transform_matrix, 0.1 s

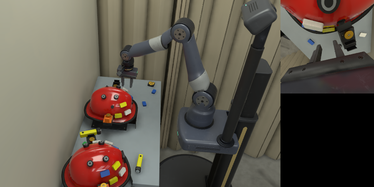R 482 -161 159, 1 -8 -100, 99 -14 2, 38. Base. Camera 362 1166 1125, 2 -79 -61, -100 -7 5
matrix: 0.145 0.989 0.012 0.482 0.986 -0.143 -0.082 -0.161 -0.080 0.024 -0.997 0.159; gripper: 0.038
base: 0.000 0.000 0.000

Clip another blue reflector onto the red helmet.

matrix: 0.014 1.000 0.020 0.442 0.989 -0.011 -0.146 -0.163 -0.146 0.022 -0.989 0.131
